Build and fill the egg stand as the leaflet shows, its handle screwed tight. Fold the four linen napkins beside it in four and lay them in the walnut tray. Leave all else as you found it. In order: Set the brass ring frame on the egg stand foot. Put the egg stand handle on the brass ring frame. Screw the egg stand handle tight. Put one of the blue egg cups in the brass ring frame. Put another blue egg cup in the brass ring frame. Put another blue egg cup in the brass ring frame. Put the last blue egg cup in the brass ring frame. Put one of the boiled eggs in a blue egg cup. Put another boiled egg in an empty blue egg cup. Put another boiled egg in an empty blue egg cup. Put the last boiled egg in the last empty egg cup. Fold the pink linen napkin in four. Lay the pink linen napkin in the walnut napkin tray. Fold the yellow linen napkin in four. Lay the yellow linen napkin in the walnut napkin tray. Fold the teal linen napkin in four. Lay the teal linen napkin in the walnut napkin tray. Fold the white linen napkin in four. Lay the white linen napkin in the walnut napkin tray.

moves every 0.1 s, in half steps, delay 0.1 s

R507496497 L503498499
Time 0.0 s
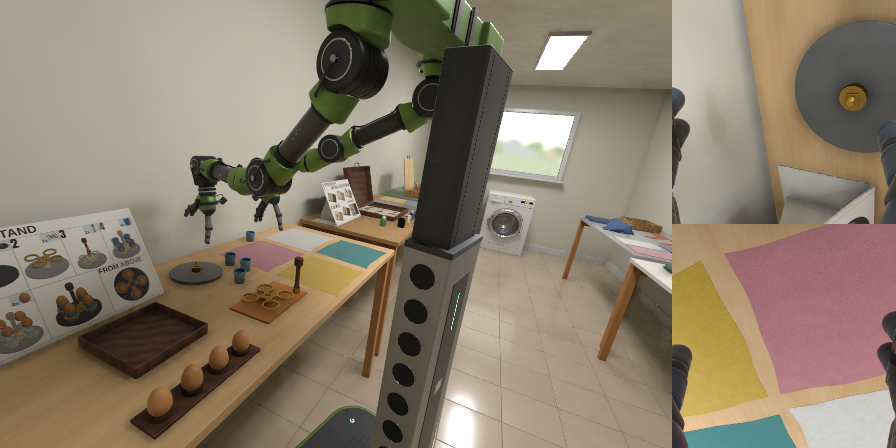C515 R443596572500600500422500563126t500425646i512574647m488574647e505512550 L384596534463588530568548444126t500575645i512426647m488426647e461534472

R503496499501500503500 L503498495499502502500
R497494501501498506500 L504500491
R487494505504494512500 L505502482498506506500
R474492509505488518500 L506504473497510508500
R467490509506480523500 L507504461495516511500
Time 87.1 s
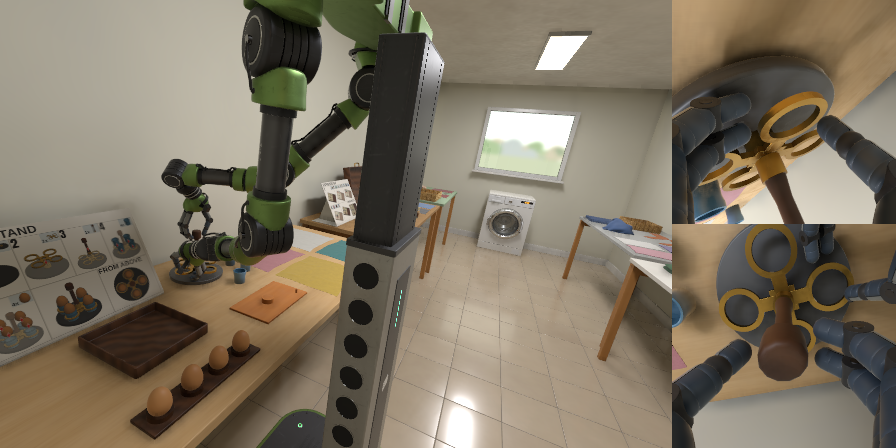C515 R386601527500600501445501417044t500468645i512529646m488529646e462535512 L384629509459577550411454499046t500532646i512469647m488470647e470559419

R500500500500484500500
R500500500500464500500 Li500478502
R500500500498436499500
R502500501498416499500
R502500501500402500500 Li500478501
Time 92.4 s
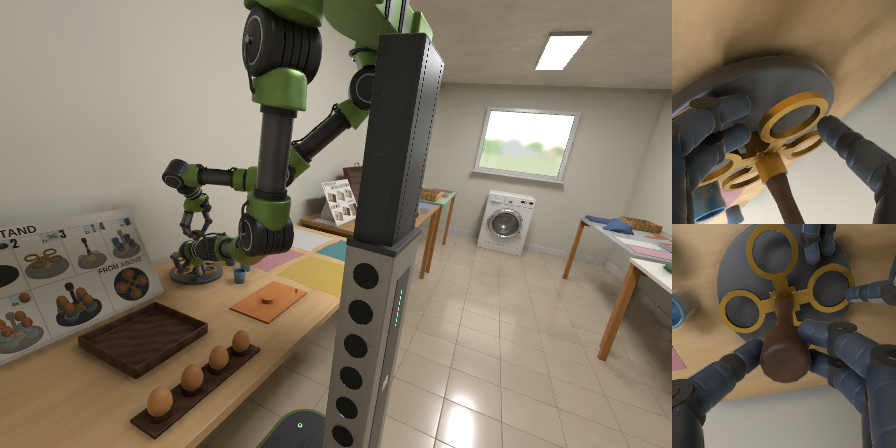C515 R386601527500600500445500417021t500480645i512518646m488518646e462535512 L384630509459577549412453499046t500532646i512469646m488470647e470559419

hold
Rt500512496i500491497m500491497
Rt500501500i500499500m500499500
Rt500499500i500501500m500501500 Li500478502
Rt500498500i500503500m500503500
Rt500497500i500504500m500504500
Rt500493500i500509500m500509500
Rt500491500i500509500m500509500
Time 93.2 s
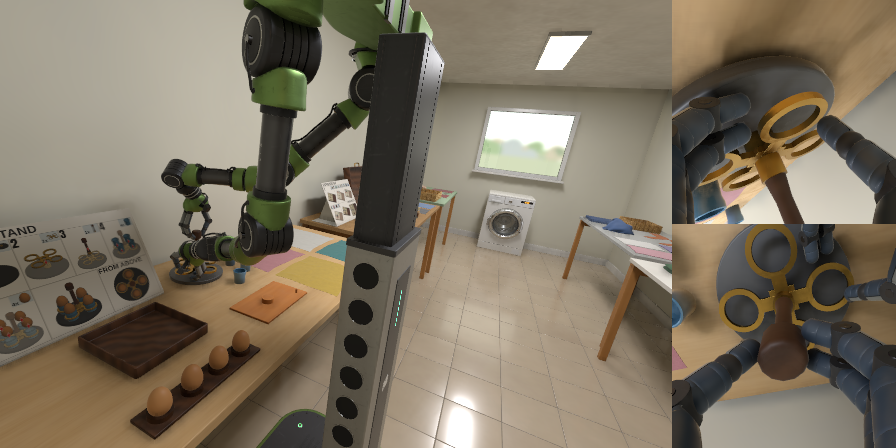C515 R386601527500600500444500417028t500476645i512521646m488521646e461534512 L384630509459577550411454499046t500532646i512469647m488470647e470559419

Rt500494500
Rt500498500i500504500m500504500
hold
R502500501500492500500
R502500501500474500500
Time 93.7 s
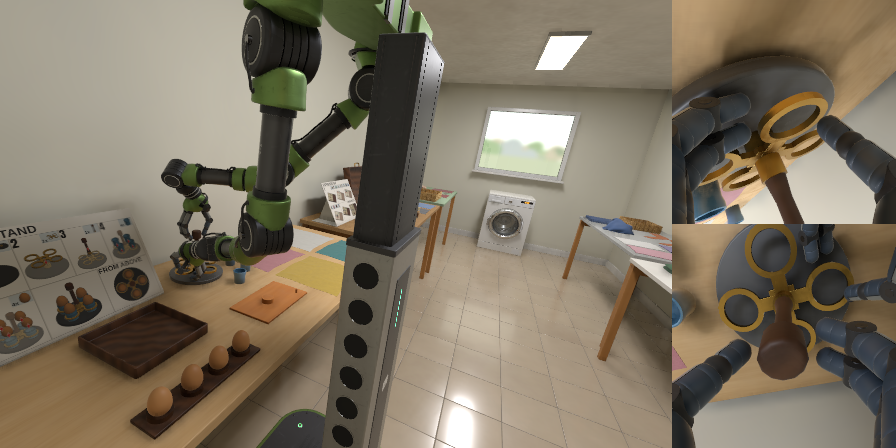C515 R386601527500600500444500417044t500468645i512530646m488530646e461534512 L384630509459577550411454499046t500532646i512469647m488470647e470559419

R503500499500450500500
R503500499500424500500
R503500499500408500500
R502500501500398500500
R502500501500396500500
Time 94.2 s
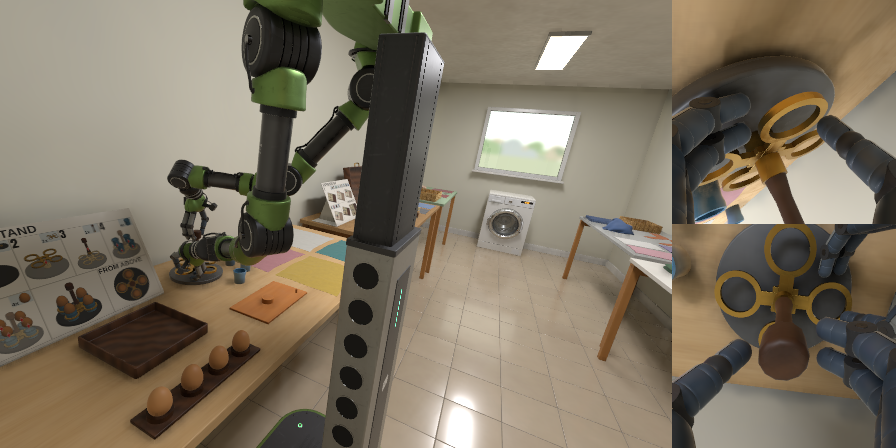C515 R386601527501600500487500401044t500469645i512530646m488530646e468540511 L384630509459577550411454499046t500532646i512469647m488470647e470559419

R502500501499394502500
R502500501501396503500
R502500501501396503500
R502500501502396501500
R502500501500396500500
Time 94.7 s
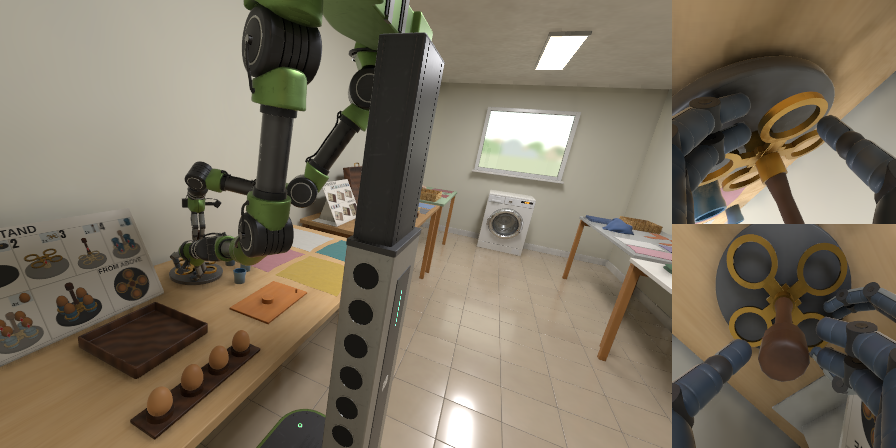C515 R386601527501600500560500420044t500469645i512530646m488530646e481548512 L384630509459577550411454499046t500532646i512469647m488470647e470559419

R502498501499404502500
R501498503499420502500
R499498502501444503500
hold
hold
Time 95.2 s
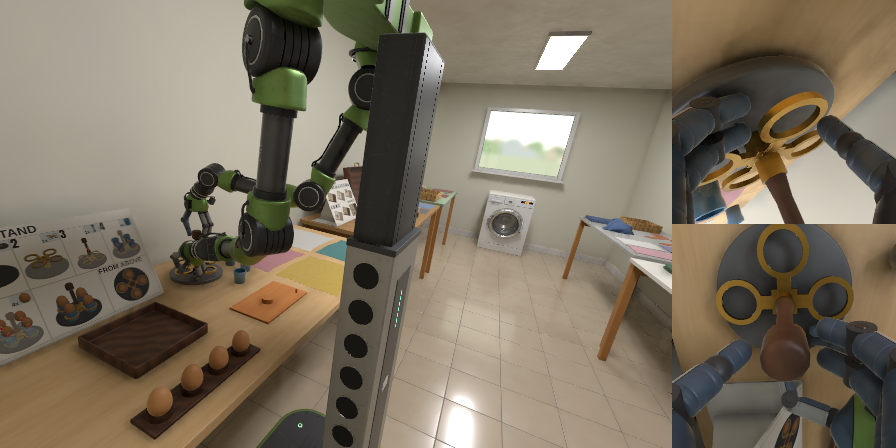C515 R386601527500600500594500467044t500469645i512530646m488530646e488551515 L384630509459577549411454499046t500532646i512469647m488470647e470559419

hold
Rt500505500i500495500m500495500
hold
Rt500505500
Rt500505500i500495500m500495500
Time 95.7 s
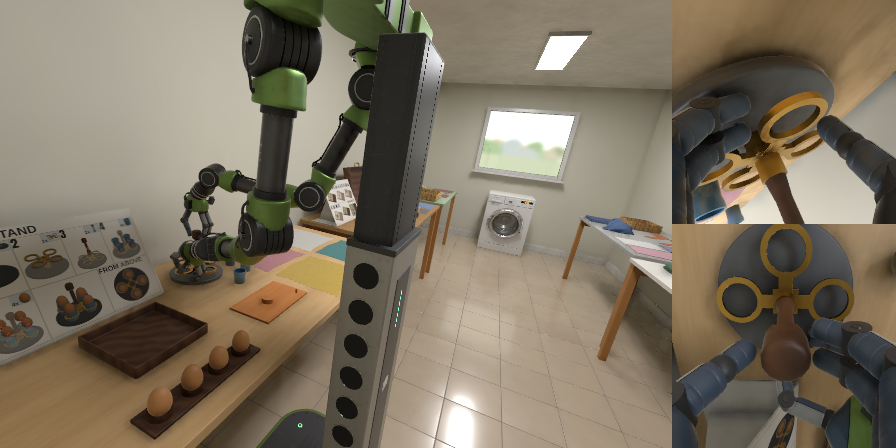C515 R386601527500600500595500469036t500473645i512526646m488526646e488551515 L384630509459577550411454499046t500532646i512469647m488470647e470559419

Rt500505500i500496500m500495500
Rt500505500i500496500m500495500
Rt500505500i500496500m500495500 Li500479502
Rt500501500i500496500m500495500
Rt500499500i500496500m500499500
Rt500506498i500497499m500497499
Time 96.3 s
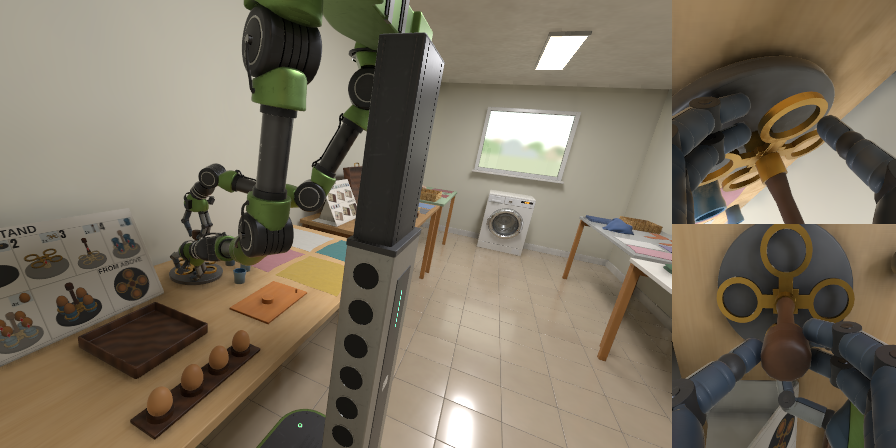C515 R386601527500600500595500469026t500477646i512520647m488520647e488551515 L384630509459577550411454499046t500532646i512469647m488470647e470559419

Rt500516494i500491497m500490496
Rt500524490i500485494m500483494
Rt500525489i500483493m500482493
Ri500483493
Rm500482493
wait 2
R502500501500510500500
R502500501500524500500
R502500501500544500500
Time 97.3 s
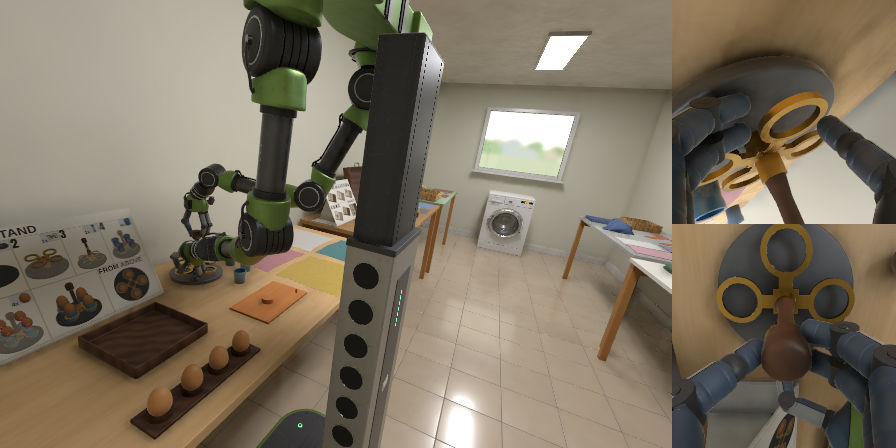C515 R386601527500600500595500468022t500480645i512519646m488519646e488551515 L384630509459577550411454499046t500532646i512469647m488470647e470559419

R503500499500558500500
R503500499500566500500
R503500499500568500500
R503500499500570500500
R501498498500570500500
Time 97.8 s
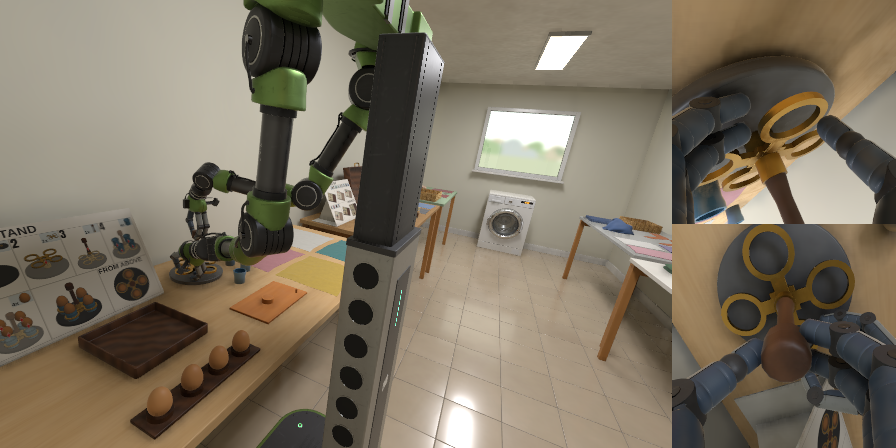C515 R386601527500600500575500434022t500480645i512519646m488519646e485550513 L384630509459577549411454499046t500532646i512469647m488470647e470559419

R501498498500570500500
R501498498500570500500
R501500498500570500500
R501498498501570498500
R501498498501570498500
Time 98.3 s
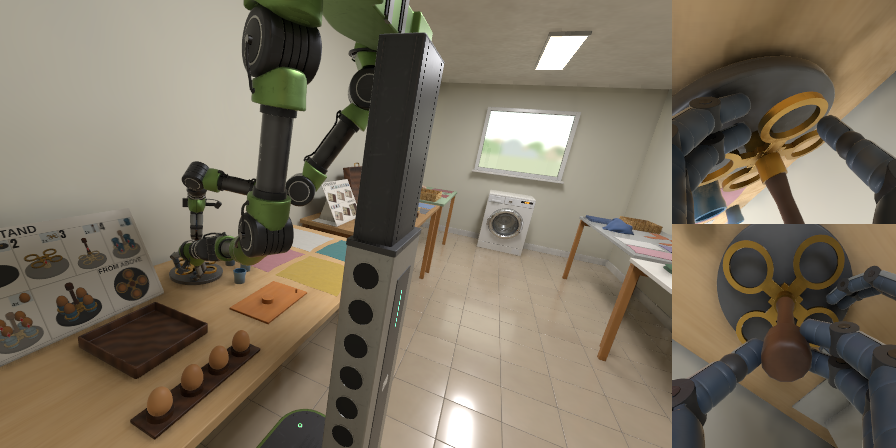C515 R386601527499600500533500406021t500480645i512519646m488519646e478547512 L384630509459577549411454499046t500532646i512469647m488470647e470559419

R501498498501570498500
R499498497500570500500
R499498497500570500500
R499498497498570499500
R498498499498568499500
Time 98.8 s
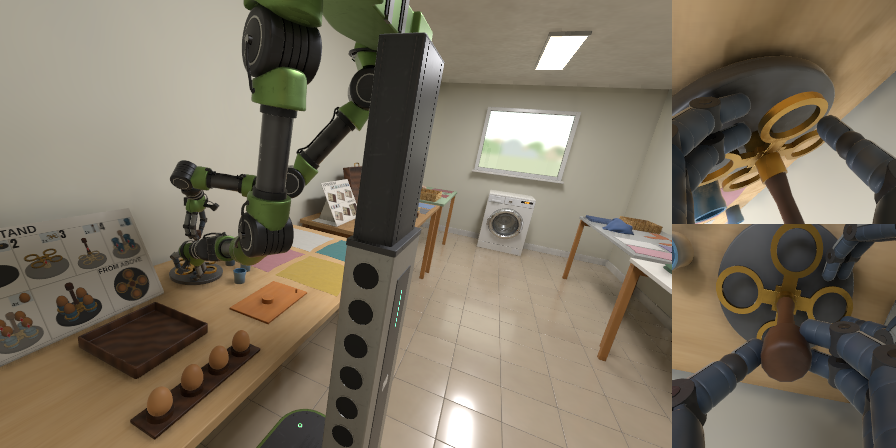C515 R386601527500600501483501402021t500480645i512519646m488519646e469541511 L384630509459577549411454499046t500532646i512469647m488470647e470559419

R498498499498560499500
R498498499500546500500
R498498499500528500500
hold
hold
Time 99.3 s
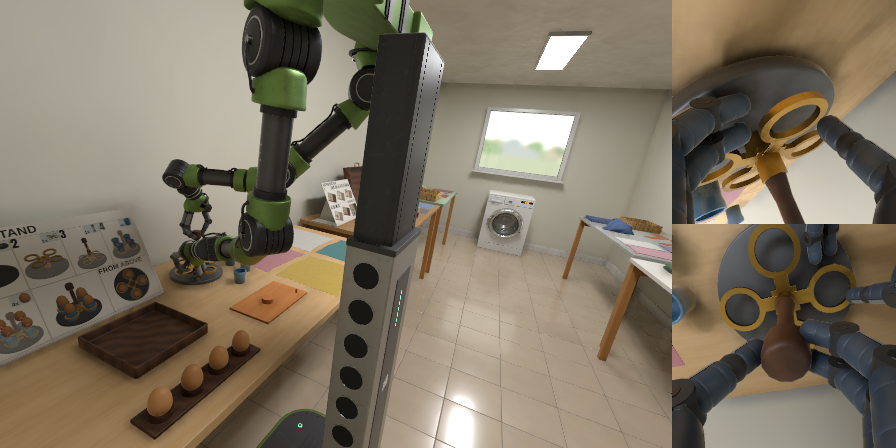C515 R386601527500600501446501416021t500480645i512519646m488519646e462535512 L384630509459577550411453499046t500532646i512469647m488470647e470559419

hold
Rt500518493i500487495m500487495
Rt500506498i500495499m500495499
Rt500499500i500501500m500501500
Rt500498500i500502500m500502500
Rt500497500i500503500m500504500
Rt500497500i500504500m500504500
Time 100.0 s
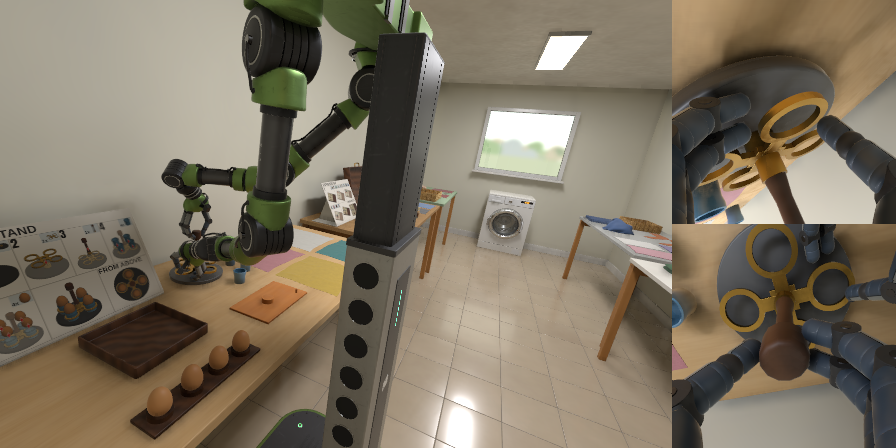C515 R386601527500600501444501417026t500477645i512521646m488520646e461534512 L384630509459577550411454499046t500532646i512469647m488470647e470559419

Rt500492500i500508500m500509500
Rt500492500i500508500
Rt500495500
Rm500503500
R503500499500498500500
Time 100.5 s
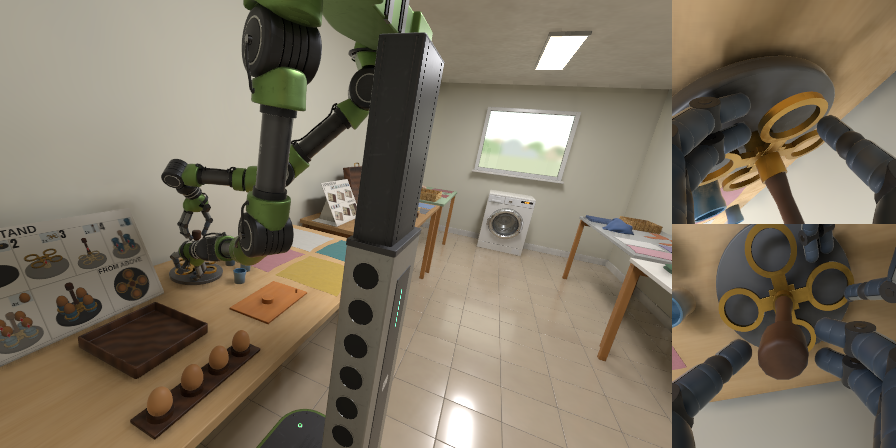C515 R386601527500600500444500417043t500469645i512530646m488529646e461534512 L384630509459577550411454499046t500532646i512469647m488470647e470559419

R503500499500484500500
R502500501500464500500
R502500501500436500500
R500500500500414500500
R501500498500402500500
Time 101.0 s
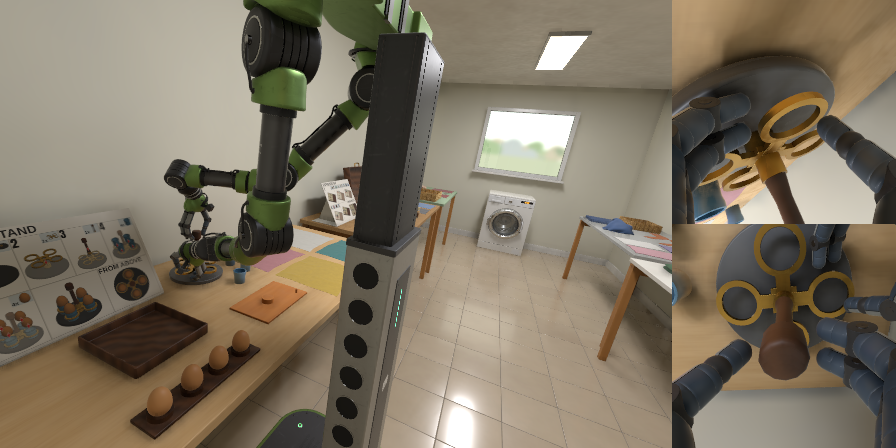C515 R386601527500600500466500406044t500469645i512530646m488530646e464537512 L384630509459577550411454499046t500532646i512469647m488470647e470559419

R502500501500396500500
R502500501500396500500
R502500501500396500500
R502500501501396503500
R502500501501394503500
